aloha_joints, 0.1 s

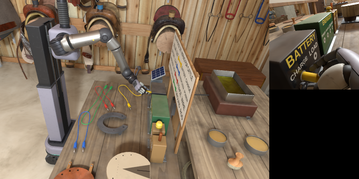R joints 112 -8 6 89 61 56 47, 633 -180 63, 87 0 -50, 0 -100 0, 16, tips 12 19 105, 13 60 105, 5 36 61, -9 33 58. Torso joints 787. Base. Camera 555 -1248 759, -1 84 -54, 100 6 7
[1.956, -0.132, 0.107, 1.547, 1.073, 0.972, 0.822, 0.20, 0.012, 0.019, 0.105, 0.013, 0.060, 0.105, 0.005, 0.036, 0.061, -0.009, 0.033, 0.058, 0.787, 0.000, 0.000, 0.000]

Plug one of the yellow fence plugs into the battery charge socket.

[1.983, -0.131, 0.110, 1.576, 1.072, 0.973, 0.825, 0.20, 0.013, 0.019, 0.105, 0.013, 0.060, 0.105, 0.005, 0.036, 0.063, -0.009, 0.034, 0.060, 0.786, 0.000, 0.000, 0.000]
